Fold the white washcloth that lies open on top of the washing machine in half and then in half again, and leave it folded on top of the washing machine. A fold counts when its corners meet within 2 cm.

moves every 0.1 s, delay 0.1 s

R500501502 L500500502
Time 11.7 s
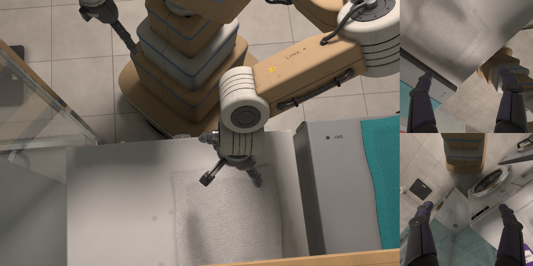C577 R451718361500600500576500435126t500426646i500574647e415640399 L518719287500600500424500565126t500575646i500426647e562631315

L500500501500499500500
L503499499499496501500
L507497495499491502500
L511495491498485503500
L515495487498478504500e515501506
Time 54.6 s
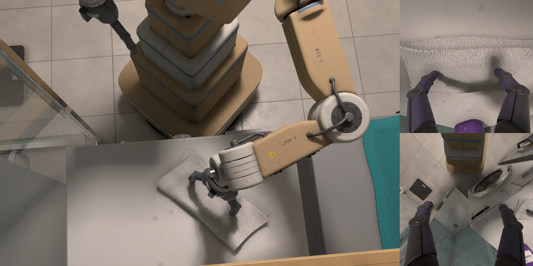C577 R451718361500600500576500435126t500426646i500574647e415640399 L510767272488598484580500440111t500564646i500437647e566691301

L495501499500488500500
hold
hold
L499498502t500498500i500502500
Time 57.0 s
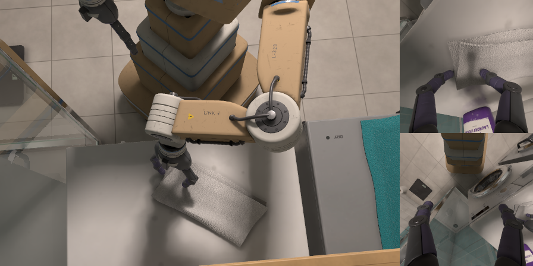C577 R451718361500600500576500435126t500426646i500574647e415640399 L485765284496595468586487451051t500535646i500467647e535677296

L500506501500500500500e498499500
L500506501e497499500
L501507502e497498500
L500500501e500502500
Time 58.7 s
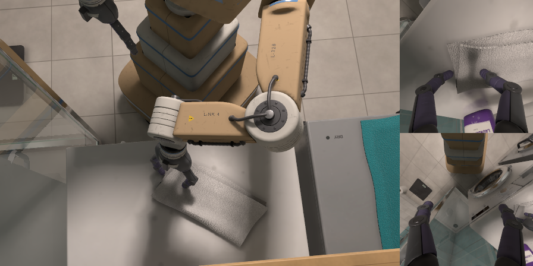C577 R451718361500600500576500435126t500426646i500574647e415640399 L485767284495595469586489451052t500535646i500466646e535677296

L504503500t500496500
L504502500t500496500i500505500
L504502499t500496500
L504503499t500496500i500504500
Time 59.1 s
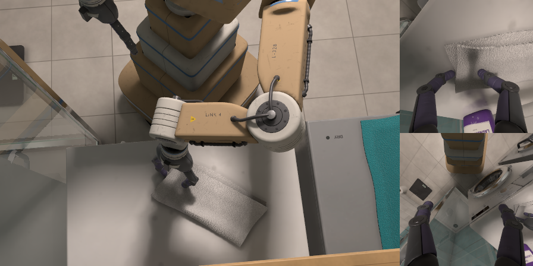C577 R451718361500600500576500435126t500426646i500574647e415640399 L486767284495595469586489450043t500530646i500470646e535677296

L504503499t500496500i500504500
L504503499t500496500
L504503499t500496500
L504503499t500496501i500504501
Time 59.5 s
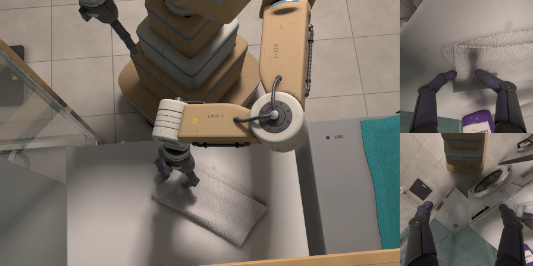C577 R451718361500600500576500435126t500426646i500574647e415640399 L487767283495595469586489451036t500525646i500472646e537677296

L504503499t500496501
L504503499t500495500i500504500
L504503499t500494500i500505500
L504503499t500494500
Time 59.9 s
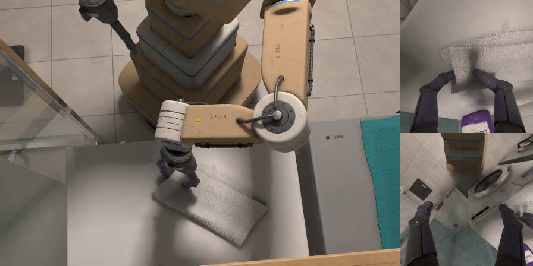C577 R451718361500600500576500435126t500426646i500574647e415640399 L488767282495595469586488451028t500520646i500475646e538677296

L504503500t500495500i500504500
L503502500t500495500i500504501
L503502500t500495500i500504500
L503503500t500495500i500504500
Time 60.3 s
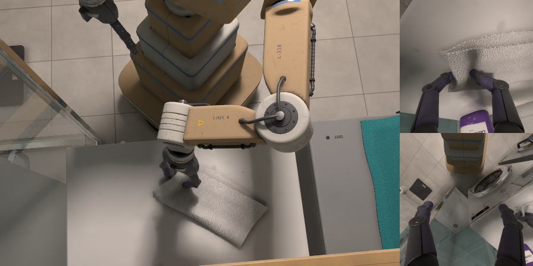C577 R451718361500600500576500435126t500426646i500574647e415640399 L490767282495595469586488451018t500514646i500479647e539677296

Lt500495500i500505500
L501503501t500497500i500505500
Lt500501500i500505500
Li500506500
Li500507500
Li500507499
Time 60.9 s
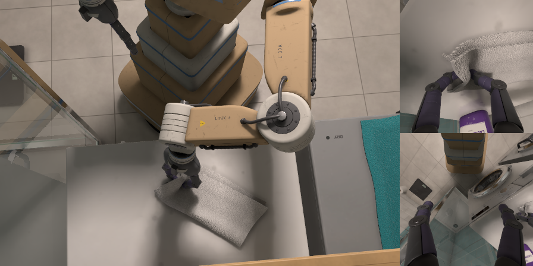C577 R451718361500600500576500435126t500426646i500574647e415640399 L490767281495595468586488451011t500511646i500484647e540677296

Li500507499
Li500508499
hold
L501503501i500508499
Lt500488495i500518491
Lt500477489i500533480
Lt500469482i500543469
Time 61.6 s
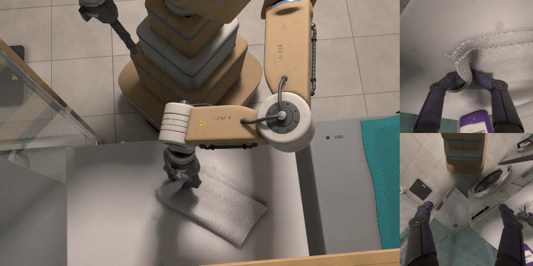C577 R451718361500600500576500435126t500426646i500574647e415640399 L490767281495595469586488451007t500513646i500489648e540677296

L503497500502500504500i500542470
L506486498506500509500
L510479496508500514500i500541470
L510479496509500516500t500476486i500539474
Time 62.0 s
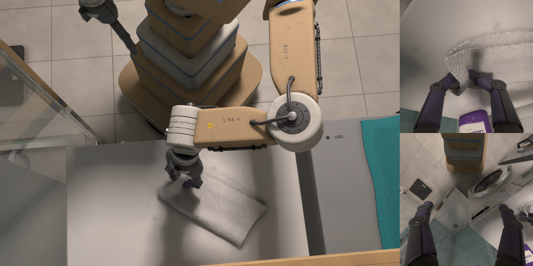C577 R451718361500600500576500435126t500426646i500574647e415640399 L491765281490595472587494450002t500509645i500491647e546676296

L511482495509500516500t500480489i500533479
L512485494509500515500t500477487i500537475
L513487494508500515500t500482491i500530482
L514489493509500515500t500488495i500522489
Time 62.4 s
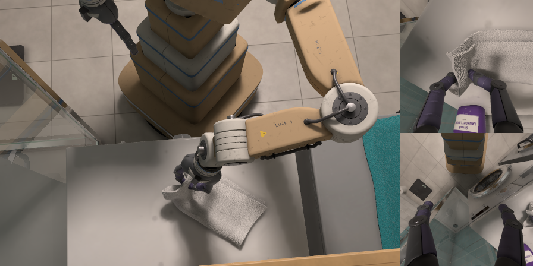C577 R451718361500600500576500435126t500426646i500574647e415640399 L496757279469594484585520451002t500509645i500490647e567675300

L515490492509500516500
L517491492509500516500
L518492492509500516500i500523488
L518493491509500516500
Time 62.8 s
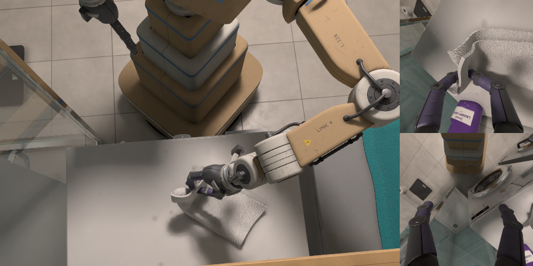C577 R451718361500600500576500435126t500426646i500574647e415640399 L501752276449586496578544456003t500509645i500490648e581677307

L520496490508500515500
L521499489508500515500
L523503488509500515500
L525508487509500515500
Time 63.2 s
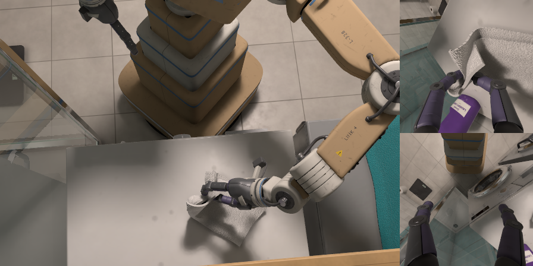C577 R451718361500600500576500435126t500426646i500574647e415640399 L509750271431572506566565462003t500509645i500489648e587678312

L527513487508500515500
L526517487507499514500
L521516491506500510500t500487494i500526486
L511509497503500505500
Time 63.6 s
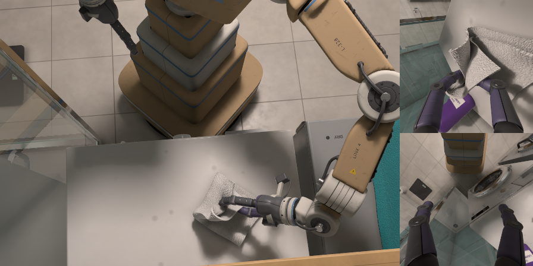C577 R451718361500600500576500435126t500426646i500574647e415640399 L520754265418555513550581471003t500508645i500489648e584683310

Lt500488494i500524487
Lt500488495
hold
hold
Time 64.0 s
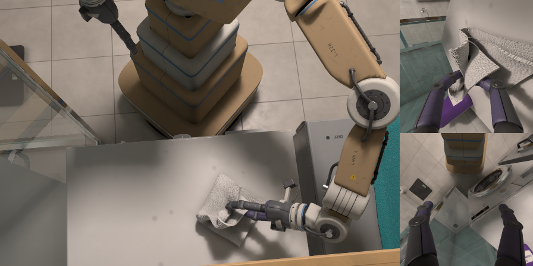C577 R451718361500600500576500435126t500426646i500574647e415640399 L522756264415551514547584473003t500508645i500489648e582686309

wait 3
L505498500
L510496498
L513499497
L512505497
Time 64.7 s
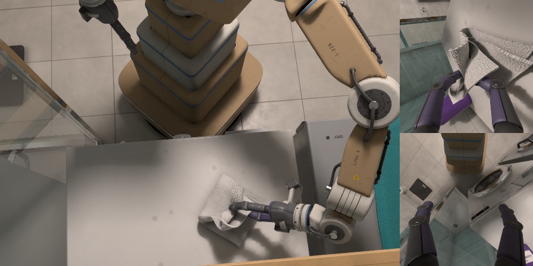C577 R451718361500600500576500435126t500426646i500574647e415640399 L525755263415551514547584473003t500508645i500489648e583686309

L511510497
L509512498
L506509500
hold
